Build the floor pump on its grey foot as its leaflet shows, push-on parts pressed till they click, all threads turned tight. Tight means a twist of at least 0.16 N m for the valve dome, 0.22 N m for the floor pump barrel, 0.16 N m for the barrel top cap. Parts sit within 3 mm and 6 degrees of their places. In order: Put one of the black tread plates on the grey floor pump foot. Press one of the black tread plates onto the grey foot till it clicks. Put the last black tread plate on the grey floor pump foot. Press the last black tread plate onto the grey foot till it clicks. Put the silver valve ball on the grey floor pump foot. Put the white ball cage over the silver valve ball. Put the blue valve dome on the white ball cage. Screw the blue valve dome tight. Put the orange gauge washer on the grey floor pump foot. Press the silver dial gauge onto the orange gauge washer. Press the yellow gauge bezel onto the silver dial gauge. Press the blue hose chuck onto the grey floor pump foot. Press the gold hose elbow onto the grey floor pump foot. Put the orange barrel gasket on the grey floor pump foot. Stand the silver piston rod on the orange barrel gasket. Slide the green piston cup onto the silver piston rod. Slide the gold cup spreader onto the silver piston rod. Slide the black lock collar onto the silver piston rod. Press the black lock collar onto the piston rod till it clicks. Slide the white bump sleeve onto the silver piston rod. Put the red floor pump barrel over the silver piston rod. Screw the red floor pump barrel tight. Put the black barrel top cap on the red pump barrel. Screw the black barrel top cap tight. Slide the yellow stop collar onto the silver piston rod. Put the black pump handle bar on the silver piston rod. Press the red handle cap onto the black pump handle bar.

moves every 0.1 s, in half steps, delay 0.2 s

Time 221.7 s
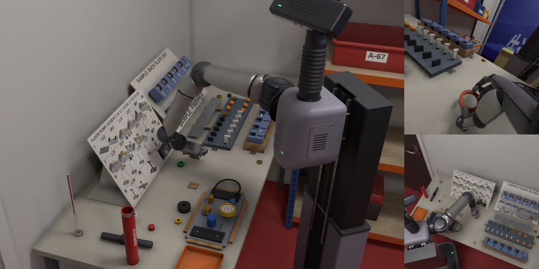C532 R494774651507588546599500485024t514513591i513565592m505537557r492535551e502672625

Rm500501499r500501499
Rr500501499
R502498500
hold
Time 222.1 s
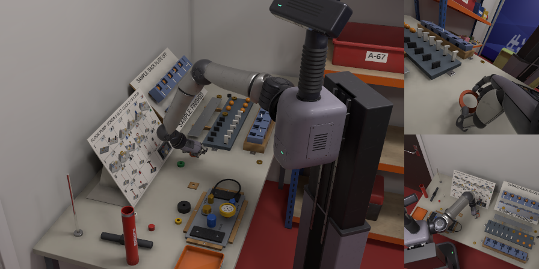C532 R494772651507588546599500485025t514513591i513565592m505537555r492535549e503671626

hold
R503490476500508500500t500503499
R507480448500514500500
R511470416500524500500m500500501r500499501
R514464393500530500500i501497499
R515462377502534498500m500499502
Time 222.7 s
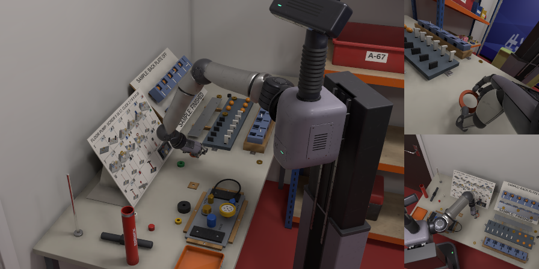C532 R495771648509588546598500482025t514513591i513565592m505538554r492536548e503670626

R515464367500536498500r500500501
R516470361500538498500i500495499
R518476359500540498500t500504500m500500499r500501500
R518484359500540498500m500501498r500501499e485496475
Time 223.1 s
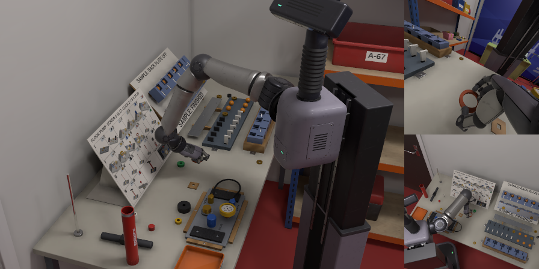C532 R497766630516588544594500466024t514514590i514565592m505537556r492535549e501664623

R518492359500540498500t500505499i501494498r500501498e485504475
R518498357498538498500m500501498
R518502357498538498500
R520506357498538498500r500500499
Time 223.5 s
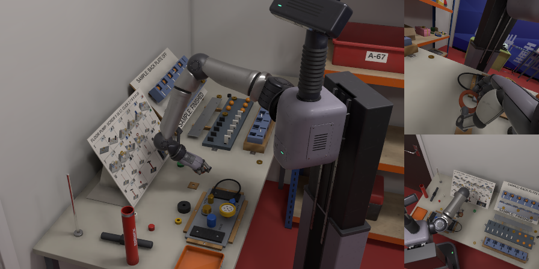C532 R500763608526588540584500446025t514513591i513565592m505538555r492536549e499663619

R518508359500540498500
R520510365498538498500
R517512377498534500500
R513526409498526500500
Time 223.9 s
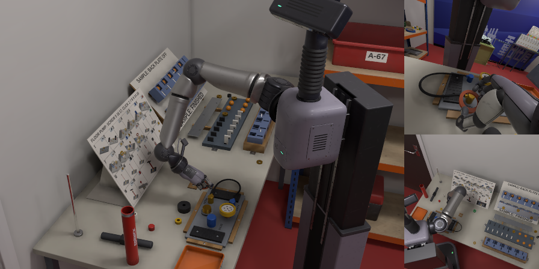C532 R502763588534588535573499432025t514513591i513565591m505538553r492536547e495665613

R507538442
R504536472
Rt500505499i500495499m500500499
Rt500503499i500497499m500499500r500500501
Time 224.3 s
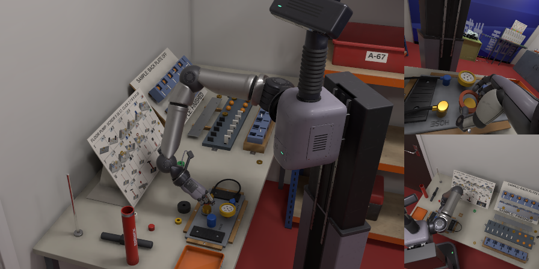C532 R505767569540587528560498420025t514513591i513565591m505538553r492536547e493669607

Rt500502499m500499502r500499502
Rm500499503
R502500498m500500503r500499502
hold
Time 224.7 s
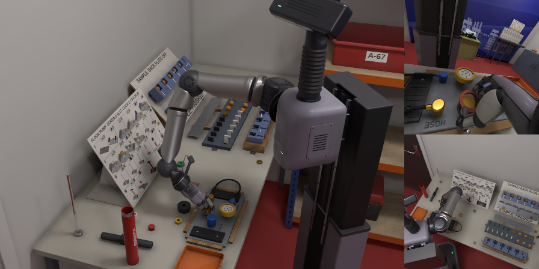C532 R505770567540587527559498419025t514513591i513565591m505537554r492536548e492671606

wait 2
R502500498
R504502498
R504506498
R502508498
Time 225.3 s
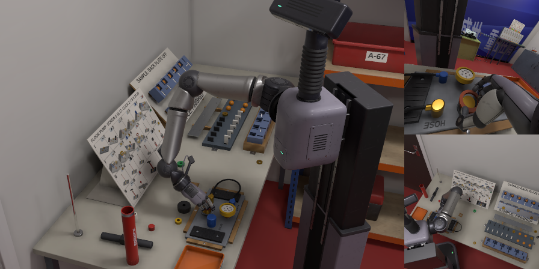C532 R505770567540588527559498419025t514513591i513565591m505537556r492535550e492671606

R500510500
R500510500
R502508498
R502506498
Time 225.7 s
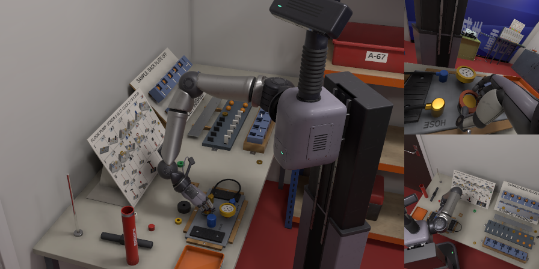C532 R505772567540588527559498419025t514513591i513565591m505537556r492535550e492672605

hold
hold
hold
R502500498502500498500
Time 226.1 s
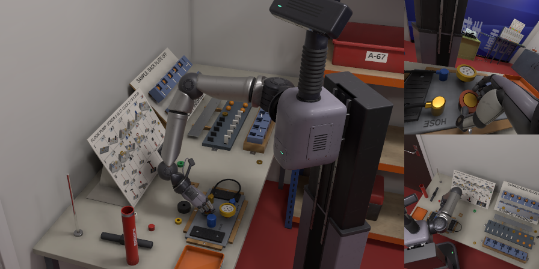C532 R505773567540588527559498419025t514513591i513565591m505537556r492535550e492674605

R502502498
R502506498
R500510500
R502512500
R502512500
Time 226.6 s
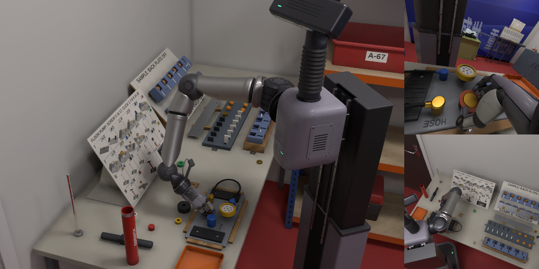C532 R505773567541587528559498419025t514513591i513565591m505537556r492535550e492674604

R502510498
hold
hold
Rt500503500r500500501
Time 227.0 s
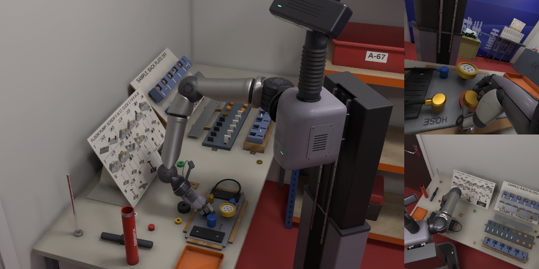C532 R505775567541587528559498419025t514513591i513565591m505537556r492535550e492676604

hold
Ri500496499m500500499r500500499
Rt500504499
Rm500500498r500501498
Rt500503499i500497499m500500499
Rt500501500i500499500m500500501r500500501
Rt500499500i500501500m500500501
Rt499497500i500502500
Rt498496501i499504500
Rt500495503i500505502
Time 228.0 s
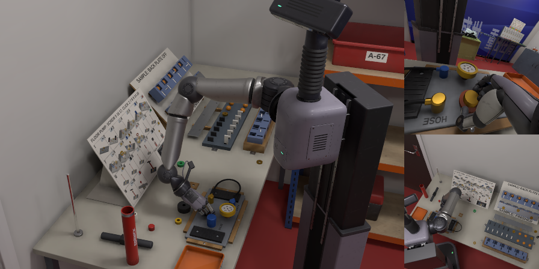C532 R505776567541587528559498419025t514513591i513565591m505537556r492535550e492676604

Rt500495504i499508505m500500502r500499502
R502500498t500496503i499508505m500501504r500499504
Rm500499507r500499504
Ri500503501m500499507r500500503
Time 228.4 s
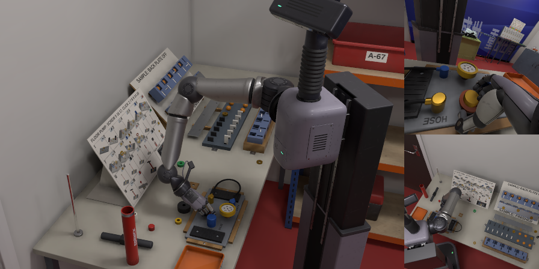C532 R505776567541587528559498419033t513508593i513571594m505537556r492535550e492676604

R502498500m500499507r500500502
R502478500i500501500
R500456500500502500500i500500499m500501506
R486440499500514498500i500498499m499502505
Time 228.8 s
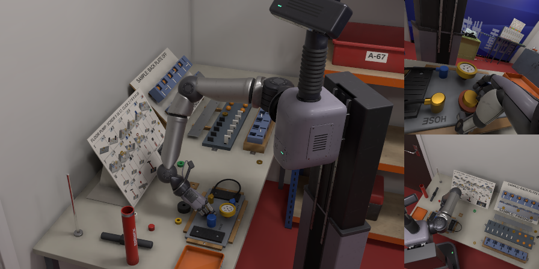C532 R505775567541587527559498419037t513506595i513576597m506535561r492534555e492676604

R470434496500526498500i500497499m500501500
R458442496500536496500m500500497
R454454497502538496500
R464472498500530498500
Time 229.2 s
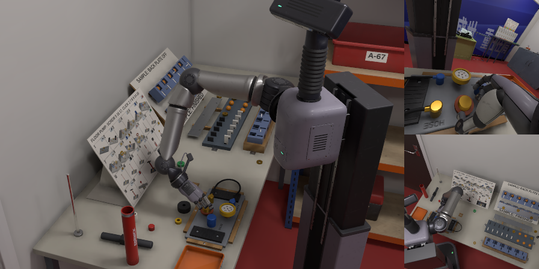C532 R502766567544587524552497415037t513506595i513574596m505537565r492534555e493670607

hold
hold
hold
hold
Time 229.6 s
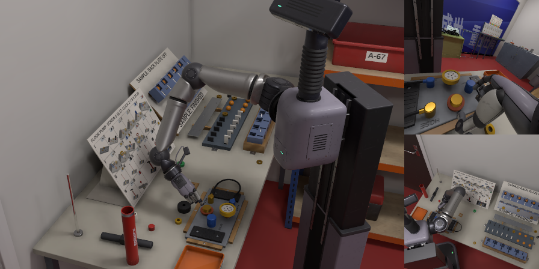C532 R497762567548586517539497408036t513506595i513573596m505536563r492534555e495667612

R502498498
Rt500499502i500502503
Rt500494507i499507507
Rt502489509i500512508
Rt501486506i500511505
Rt500491502i501506501
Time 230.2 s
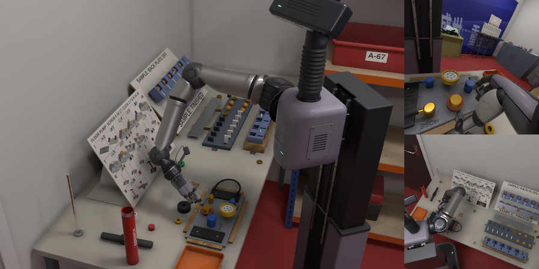C532 R497762567548586517538497408040t513504598i512577599m505536563r492534555e495667612

Ri501503500
Rt499498500
hold
R498496498502502500500t500504501i500491502
R482488497502514498500t500512501i500483502
R462480498502528498500t500513501
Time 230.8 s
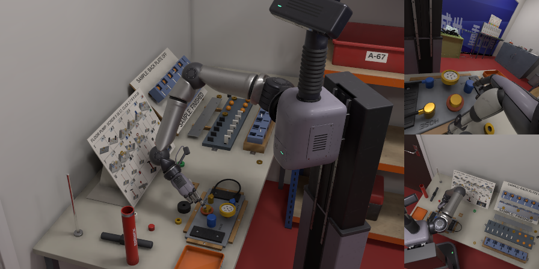C532 R497762567548586517538497408060t513490603i513589604m505536563r492534555e495667612

R446474497500542498500t500512500i500489500
R438470497500548498500t500510500i500496500
R436468496500550496500t500504500i500497500
R434468496500550496500t500504500i500496500
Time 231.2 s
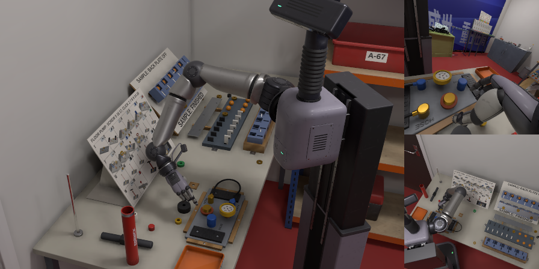C532 R492760566550586512527497404038t513503605i513572606m505536563r492534555e496667614

R434470496500550496500t500503500
R434472496500552498500
R434476496500552498500t500501500i500498500
R434478496500552496500t500505499i500493499m500500498r500500499
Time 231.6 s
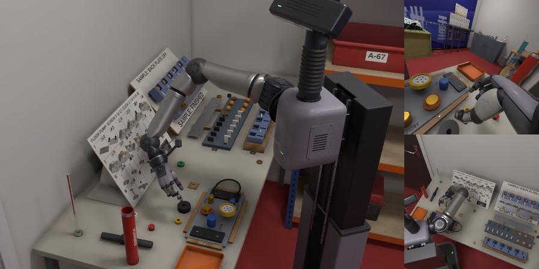C532 R480754565553584495496497400029t513510605i513567606m505536563r492534555e498666618

R434478494500550496500t500501500i500498500m500500499r500499500
R434480494500550498500i500502500r500500501
R432482496498550498500m500500501r500500501
R432484496498552498500
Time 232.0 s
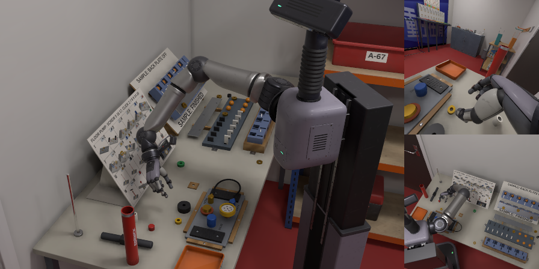C532 R469751564552583481468498405024t513512604i513563605m505536561r492534555e499665620

R432486496496552498500
R432488496496552498500
R434490496496552500500t500501500
R434492496498550500500
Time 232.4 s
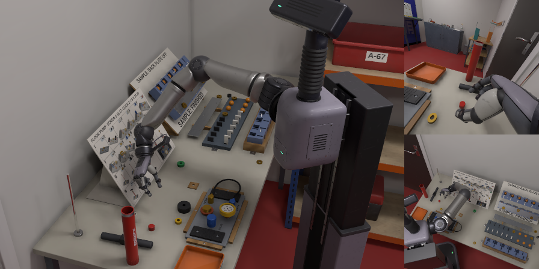C532 R458748563545582466443497418027t513511605i513566605m505536562r492534556e500665622

R432494494498550500500
R432496494496550498500
R432498494496552498500
R432498494496552498500
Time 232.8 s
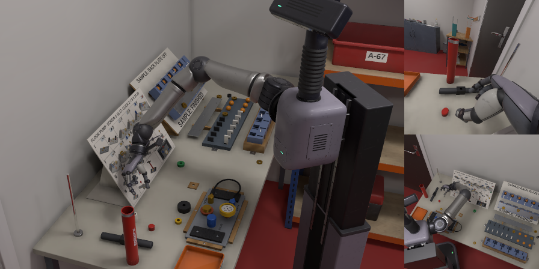C532 R447747562535581453423497437026t513512605i513566605m505536562r492534556e500666622

R432496494496552500500
R432496494498552500500
R432496494498552500500
R434496492498550498500
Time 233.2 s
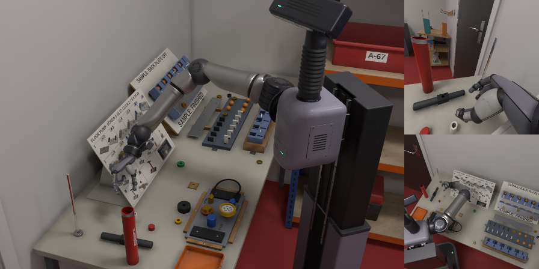C532 R435747561521580443408497461026t513512605i513566605m505536562r492534556e499668621

R434498492496550498500
R432496492496552498500
R434498492496552498500
R432496492496552500500
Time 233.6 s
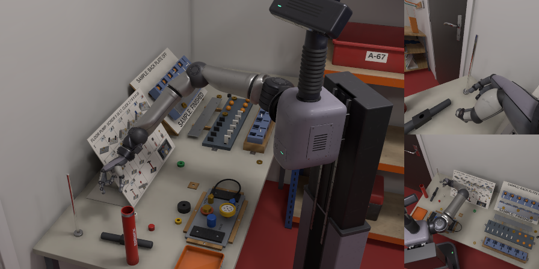C532 R425747560507579439401497485026t513512605i513566605m505536562r492534556e498670618

R434496492498552500500
R432496490498552500500
R435496486498550498500
R439496483496546498500
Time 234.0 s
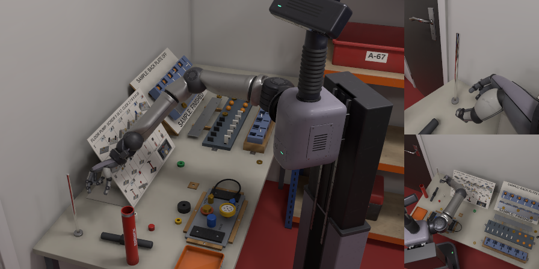C532 R412747559488578438401498516026t513512605i513566605m505536562r492534556e495672614

R450498469498532500500
R460496460
R476496465500508500500
R487496475
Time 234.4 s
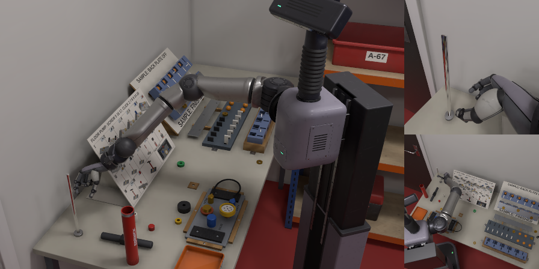C532 R402746556476577441408500538026t513512605i513566605m505536562r492534556e492674604

hold
hold
hold
hold
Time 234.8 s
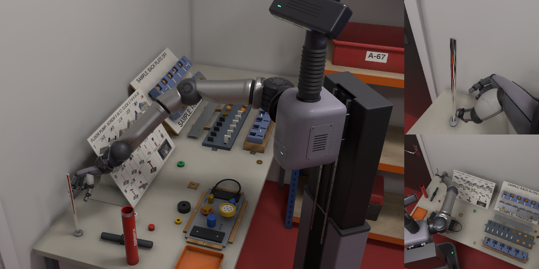C532 R399746553474577441408500540026t513512605i513566605m505536562r492534556e490675597

R497498484t500504500i500496500
R492498471t500505500i500495500
R486498463t500505500i500495500
R486498463t500504499i500496499m500500499r500500499
R490496471t500502500i500499500m500501500r500500499
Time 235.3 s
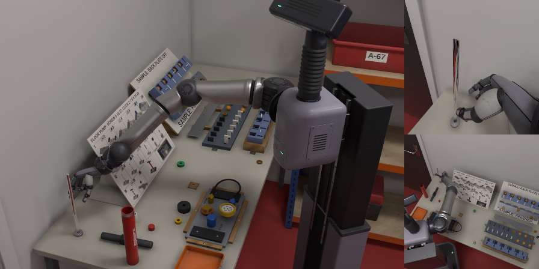C532 R399746551474577441408500540022t513515605i513563606m505536562r492534556e490675594

R495496482t500503499i500496499m500500499
Rt499499500i499501500m500500501r500500501
R500496494500500502500t499499500i499501500r500500501
hold
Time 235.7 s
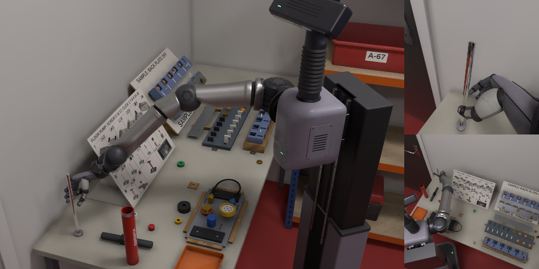C532 R397746546474577441408500540017t513519604i513560605m505537562r492534555e489675587

Rt500503500i500497500
Rt500504500i500496500
Rt500504500i500496500
Rt500504500i500496500
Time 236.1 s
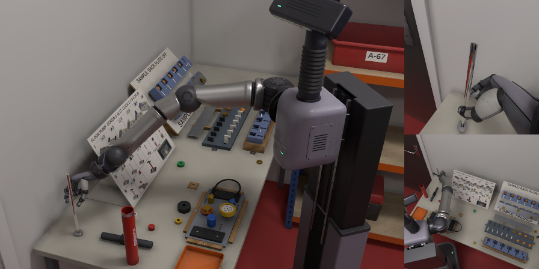C532 R396746546474577441408500540018t512518604i512561605m505537563r492534556e489676587

Rt500504500i500496500
Ri500496500
Rt500503500i501496500
Rt500503500i501495500
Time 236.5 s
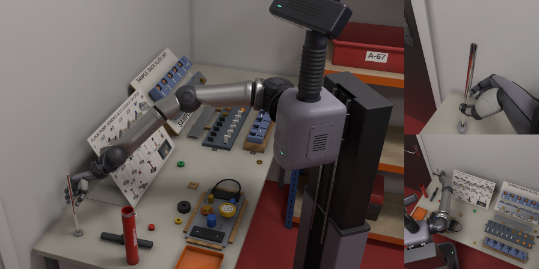C532 R396746546474576441408500540009t513524604i513555605m505537563r492534556e489676587

Rt500504500
Rt500504500i500496500
Rt500504500i500496500
Rt500501500
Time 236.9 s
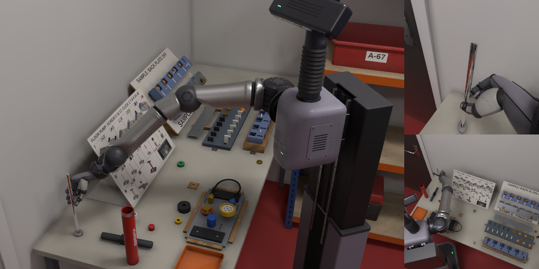C532 R396746546474576441408500540004t513527604i513551605m505537563r492534556e489676587

Rt500503499i500496499m500500499r500500499
Rt500505498i501495498m500500497r500500497
Rt500508498i501494498
R502492498m500500497
R504484498m500500497r500500498
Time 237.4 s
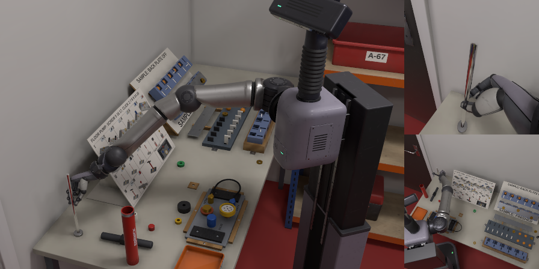C532 R396746546474576441408500540001t513529604i513548605m505537561r492534554e489676587

R504472498t501506498r500500498
R504464500e499472512
R502454500i501493498m500500498r500501498e501466512
R502452500
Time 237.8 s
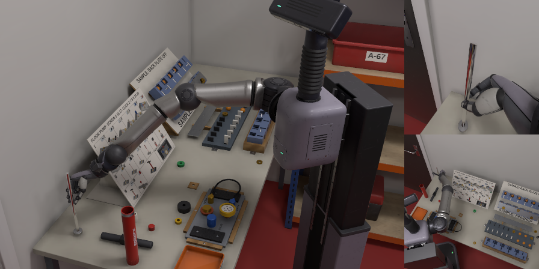C532 R396744545474576441408500540000t512530604i513548606m505537558r492534551e489674588

R502460498
R504476498
R504486498
hold
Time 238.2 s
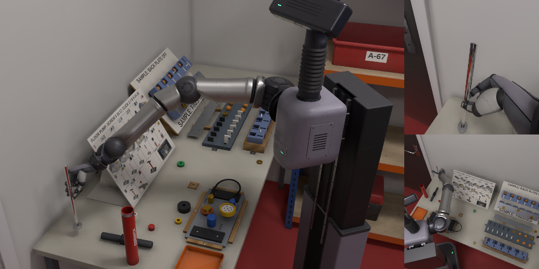C532 R396738546474576441408500540000t512529604i513548606m505537556r492535550e489669589

hold
hold
hold
hold
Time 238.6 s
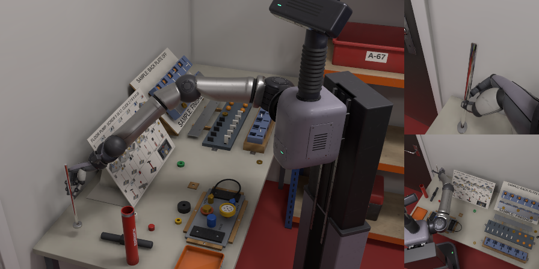C532 R396737546474576441408500540000t512529604i513548606m505537556r492535550e489668589

hold
R504496498
hold
hold
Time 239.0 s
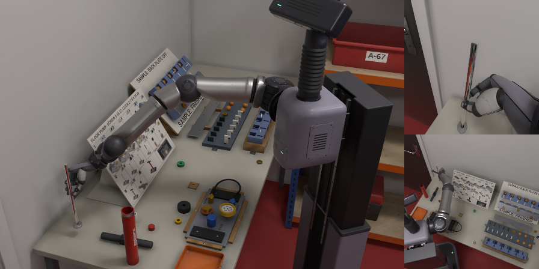C532 R396737546474576441408500540000t512529604i513548606m505537556r492535550e489668589

hold
R526492505500488500500
R551486511500476500500
R575478516500462500500
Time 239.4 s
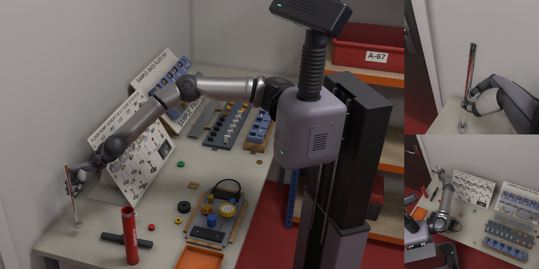C532 R397737546474576441408500540000t512529604i513548606m505537556r492535550e489668590

R591474519500454500500
R599472518500450500500
R603474518500448500500
R605478518500448500500
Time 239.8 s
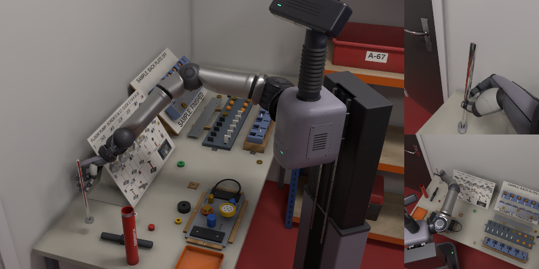C532 R406734548484577438403500525000t512529604i513548606m505537556r492535550e492663601

R605480520500446500500
R605482520498446500500
R605484520498446498500
R605488518500448498500
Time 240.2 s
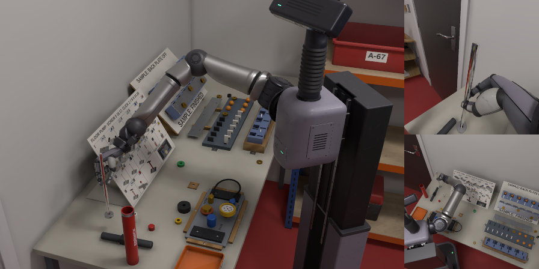C532 R422731551501577436400499497000t512529604i513548606m505537556r492535550e497656613

R605490518500448498500
R605494520500448498500e527470522
R605496520500446498500
R605498520500446500500
